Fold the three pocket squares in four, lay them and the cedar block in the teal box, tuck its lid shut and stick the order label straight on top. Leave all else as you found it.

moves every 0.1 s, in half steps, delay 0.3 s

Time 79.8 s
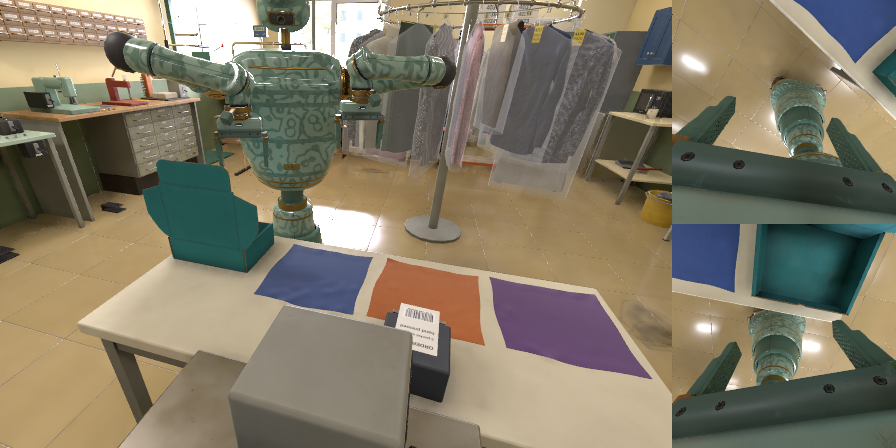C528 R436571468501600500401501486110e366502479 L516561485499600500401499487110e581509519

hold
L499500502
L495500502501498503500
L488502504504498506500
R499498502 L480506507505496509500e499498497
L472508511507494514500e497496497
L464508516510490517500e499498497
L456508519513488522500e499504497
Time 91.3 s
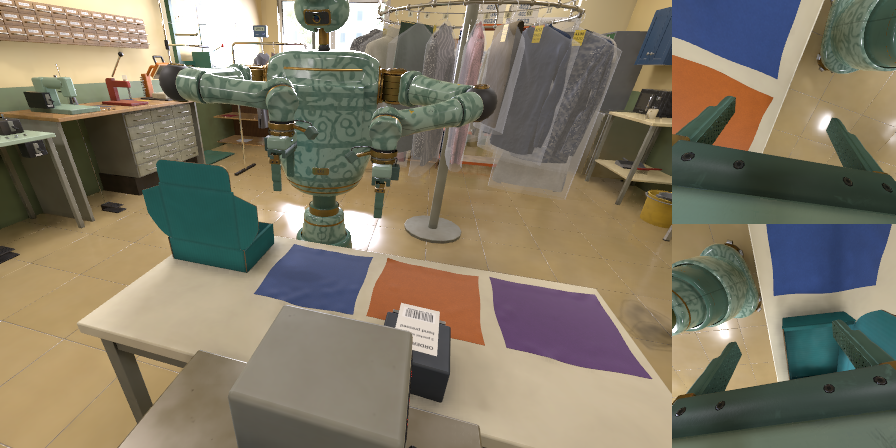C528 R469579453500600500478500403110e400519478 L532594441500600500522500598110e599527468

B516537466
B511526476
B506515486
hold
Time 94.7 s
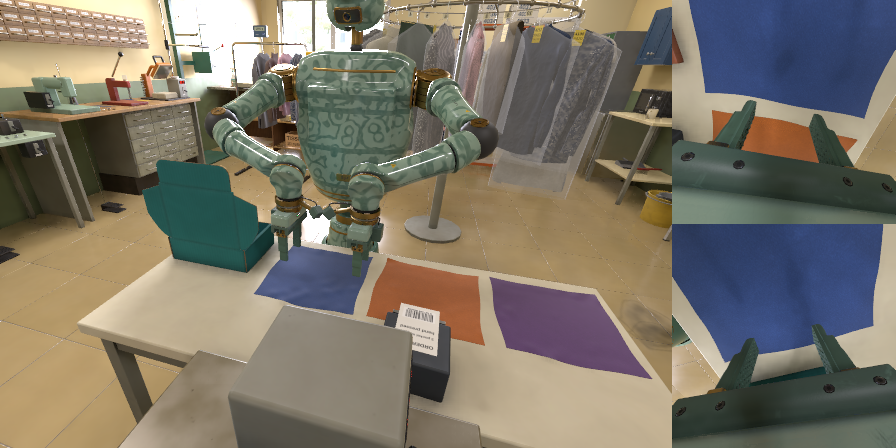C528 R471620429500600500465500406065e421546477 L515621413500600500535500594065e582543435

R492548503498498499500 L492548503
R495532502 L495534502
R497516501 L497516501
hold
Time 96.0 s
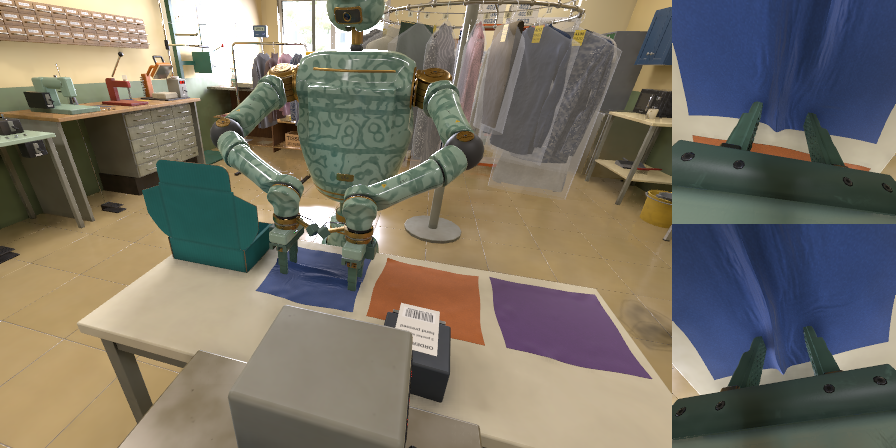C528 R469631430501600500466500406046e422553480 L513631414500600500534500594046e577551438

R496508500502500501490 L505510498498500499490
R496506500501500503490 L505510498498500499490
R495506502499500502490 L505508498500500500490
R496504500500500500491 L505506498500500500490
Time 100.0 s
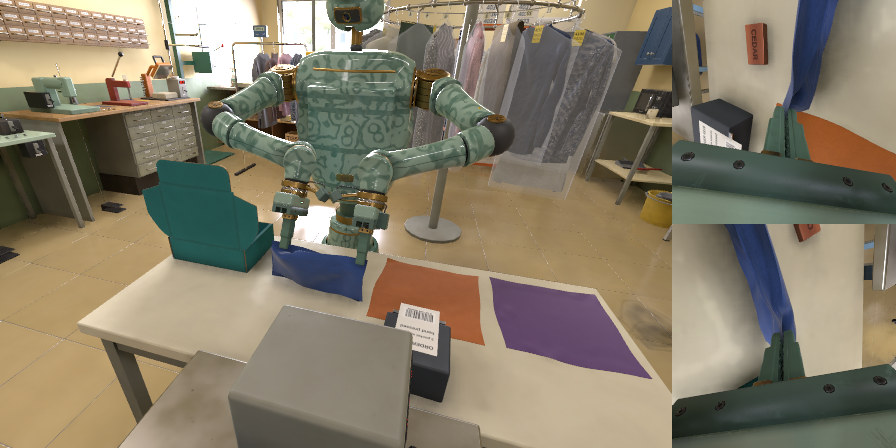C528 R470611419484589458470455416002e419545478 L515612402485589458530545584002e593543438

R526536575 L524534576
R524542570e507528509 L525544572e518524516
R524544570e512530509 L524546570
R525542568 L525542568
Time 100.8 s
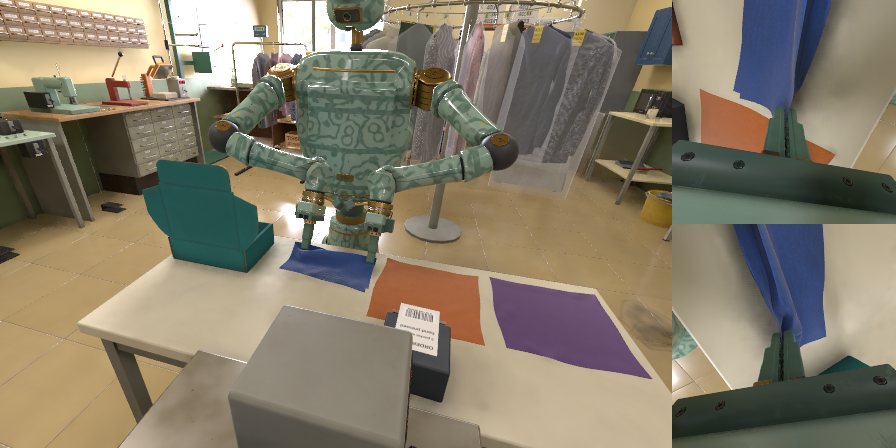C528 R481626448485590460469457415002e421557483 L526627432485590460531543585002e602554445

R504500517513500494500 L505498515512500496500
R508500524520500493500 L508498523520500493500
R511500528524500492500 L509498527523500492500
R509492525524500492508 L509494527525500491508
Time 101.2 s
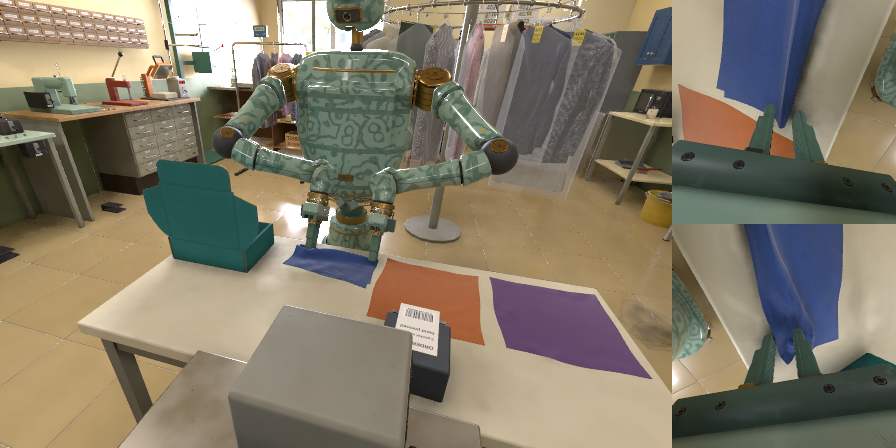C528 R483628454487592463469461414022e422558483 L528629437486592463531539586022e603555446

R503460510525502491500 L503462510525500491500
R498430493525506491512 L499430491525500491506
R502436479517526490500 L508436475517500494500
R507460471508550490512 L519460462510500497506
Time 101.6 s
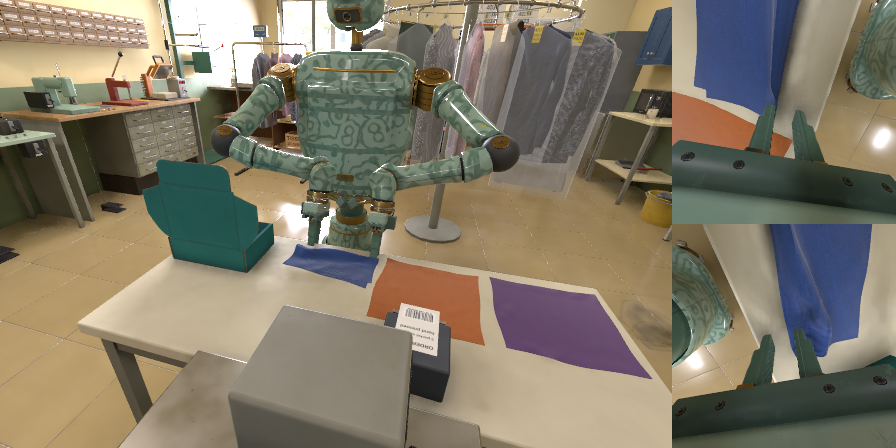C528 R485627458492597478467476409030e420555482 L529628442492597478533523591030e602550443

R513474468505562493500 L526472456507500498500
R515480467505564493513 L527474455505500498505
R517484468503564493500 L526476456505500498500
R519486469503564493510 L527474455505500498505
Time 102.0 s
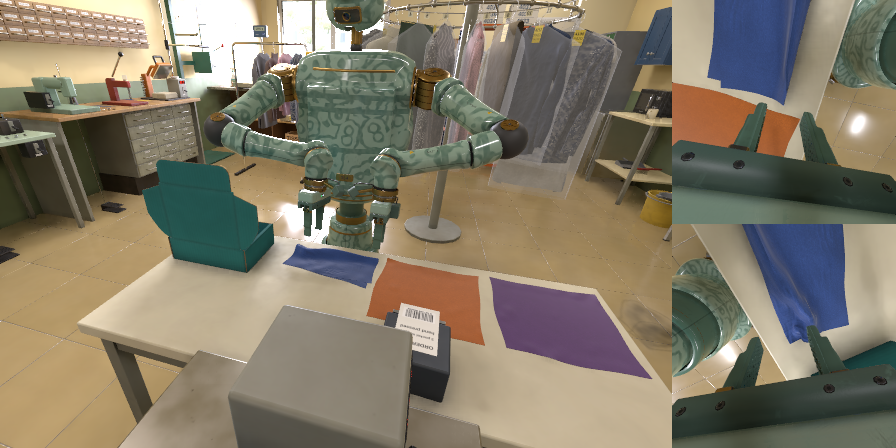C528 R486615453496599490439490422054e420547478 L532615435496599490534511593041e605542441

R521490469503564493500 L526474456505500498500
R523494468502564494511 L526474456503500497506
R523498468501564496500 L526474456503500497500
R526502467501564496510 L526474456505500498505
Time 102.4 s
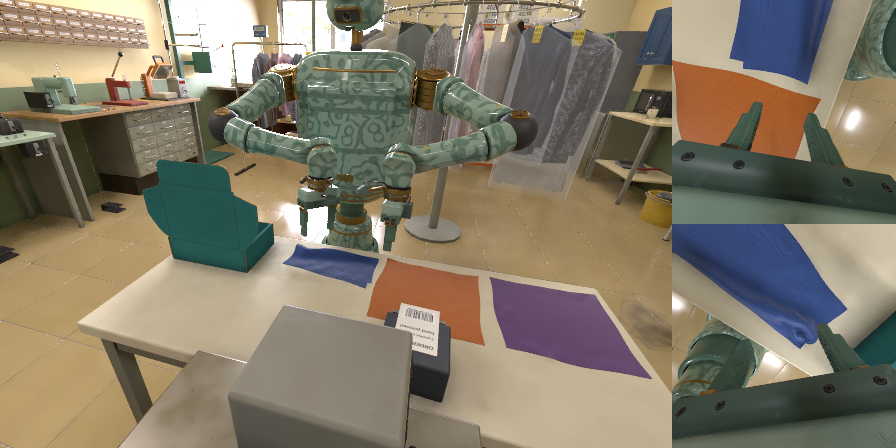C528 R490612446498600495409496459077e425545475 L538610425497600494534506594051e609537442

R528506468501564496500 L528476457505498498500
R530510469501562496506 L526476456505500498503
R525510475501550498500 L520480467
R519508484501536498500 L513484477503500499500
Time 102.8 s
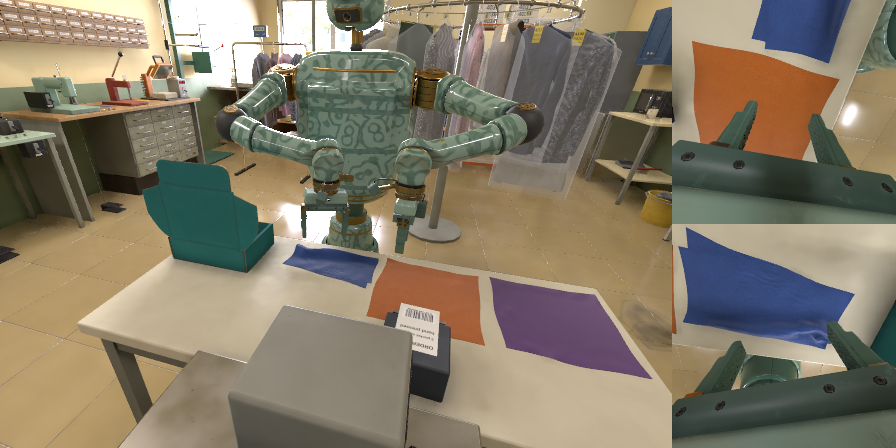C528 R495612438499600499400499506098e433544471 L544605415499600498534502594062e611533442

R510504491501518498500 L509492488
hold
hold
hold
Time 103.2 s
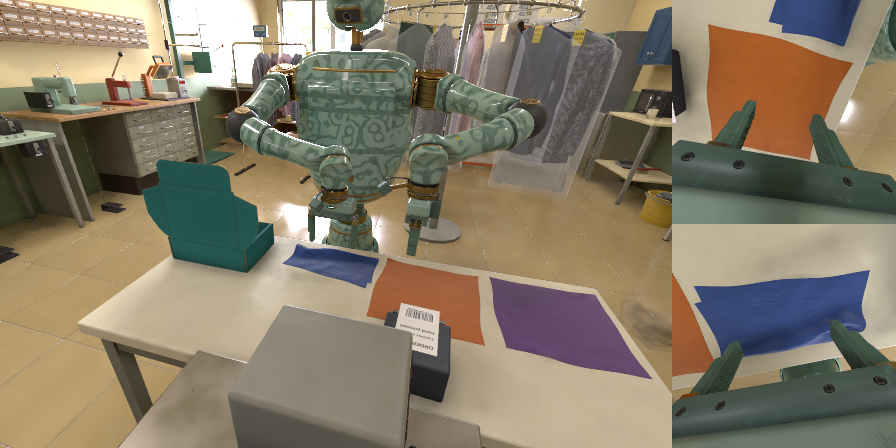C528 R499614434500600500406500533104e439544470 L547601410500600500534500594065e611532442

hold
R498512499
R496526499500502500500
R496540499
R497546497 L500498500
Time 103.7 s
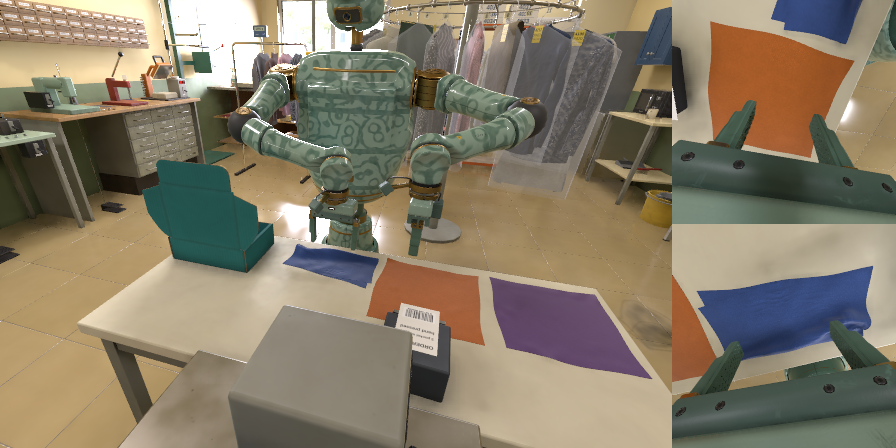C528 R499615434500600500406500534104e439545470 L547602410500600500534500594065e611532442

R495550496500502500500
R495548496
R495540496497502501500
R497528497498502499482
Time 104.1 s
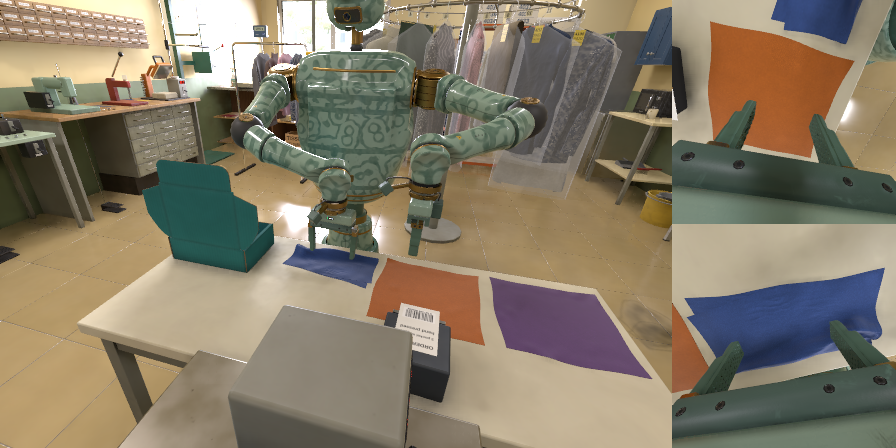C528 R498625433500600501406500535104e441551472 L547602410500600500534500594065e611532442

R497514497
R494508498499500502490
R496508500501500503490
R497508501501500503490
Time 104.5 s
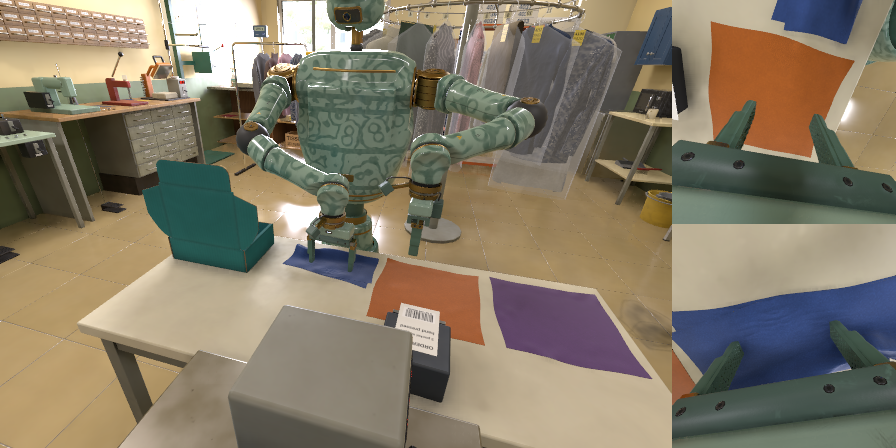C528 R498631432501600500407501536087e443554473 L547601410500600500534500594065e611531442

R497508503499500502490
R496508505499500502490
R498508506501500503490
R500508506502500501490
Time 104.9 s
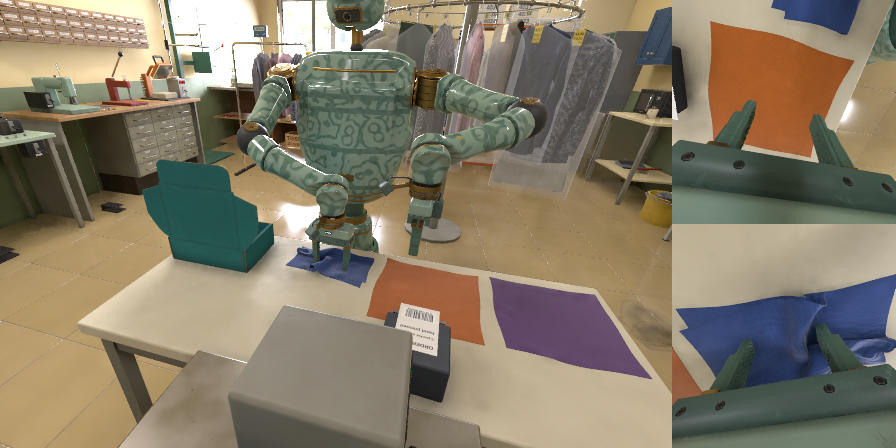C528 R498631432501600499407501536067e442554473 L547602410500600500534500594065e611532442

R500508506502500501490
R498508506501500503490
R498508506501500503490
R498508506501500503490
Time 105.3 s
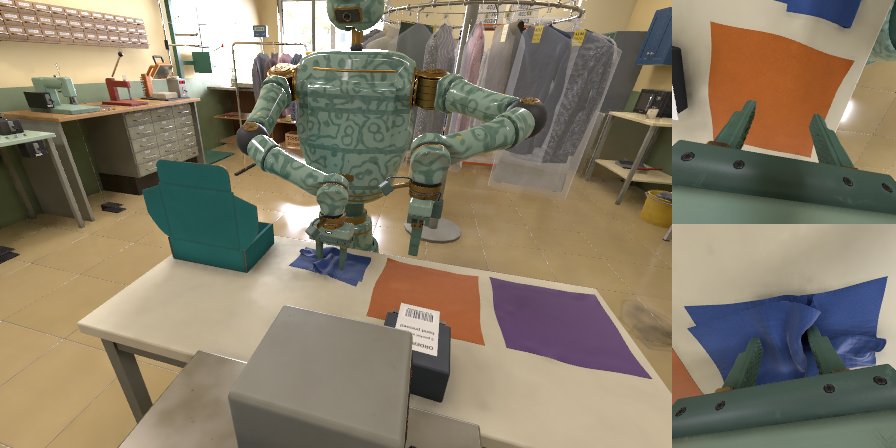C528 R498631432501600500407501536048e442554473 L547601410500600500534500594065e611532442

R498506506502500501490
R497502503500500500490
R497500503499500502490
R499496502501500503490
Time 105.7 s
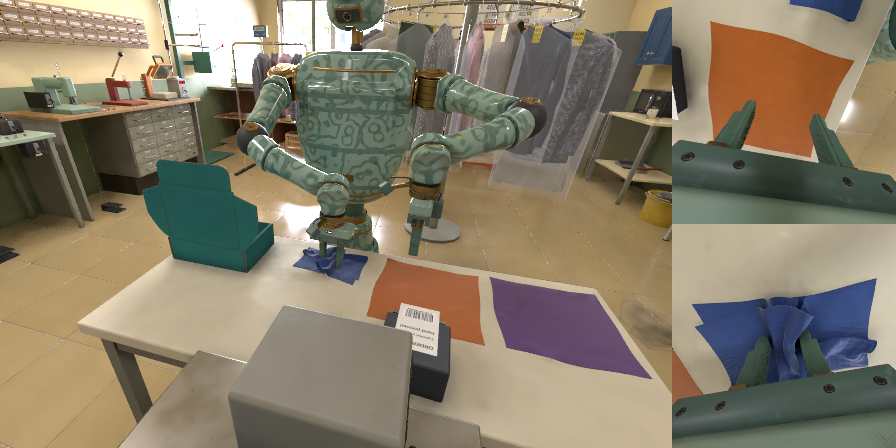C528 R498631433500600500407500536029e442554473 L547601410500600500534500594065e611532442

R499488502502500501491
R500480500500500500492
R500484500500500500494
R499494502500500500495
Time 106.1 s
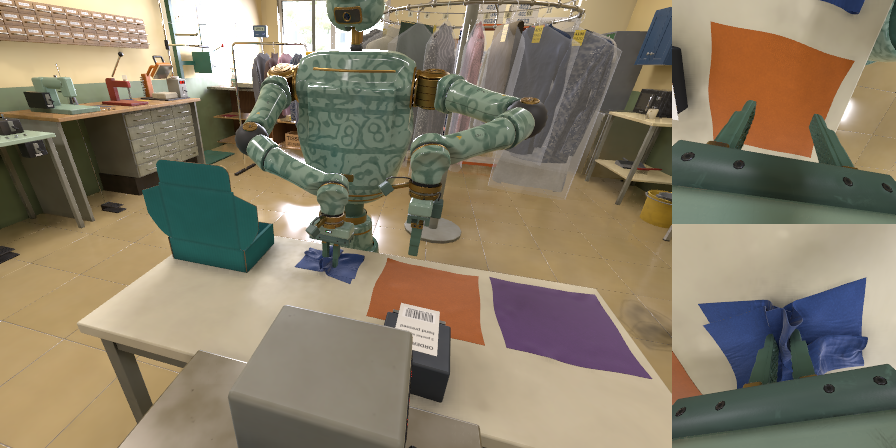C528 R498630433500600500407500536012e442553473 L547602410500600500534500594065e611532442

hold
hold
R500472500
R500444500500500500490
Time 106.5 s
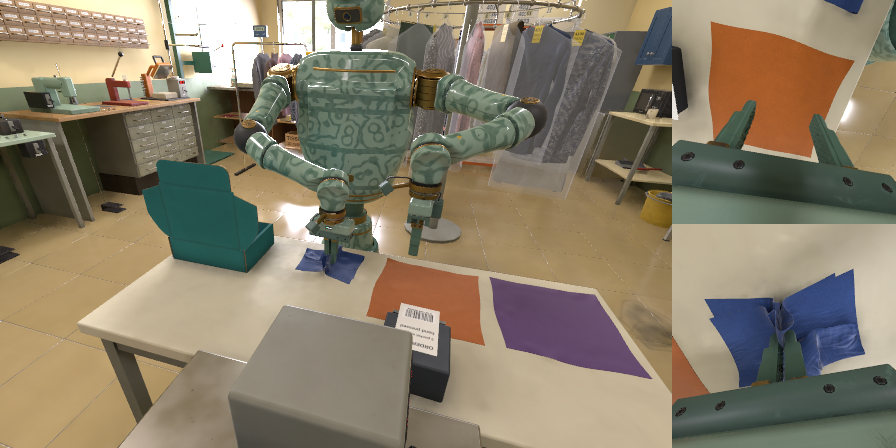C528 R498628433500600500407500536005e441552472 L547601410500600500534500594065e611532442

R497420501
R490408503
R465410506502498501500
R441426509502496501500
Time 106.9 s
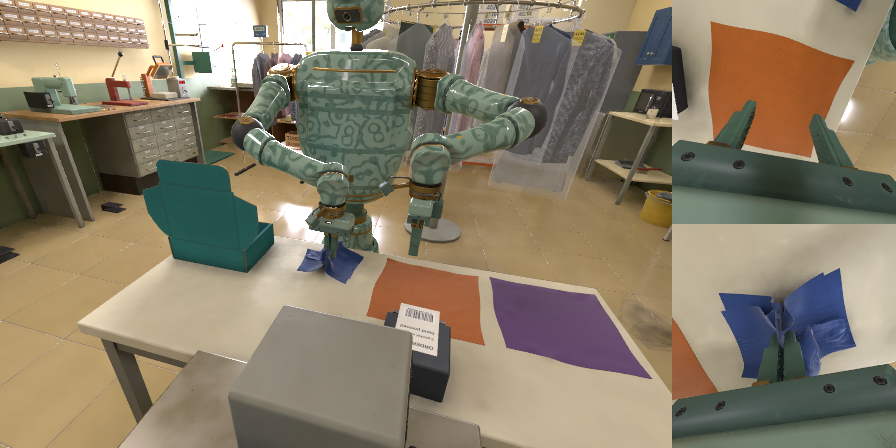C528 R498620433500600500407500536004e438546471 L547601410500600500534500594065e611532442

R418452513502496501500
R402472515502494501500
R397482515502492501500
R401486517502494501500
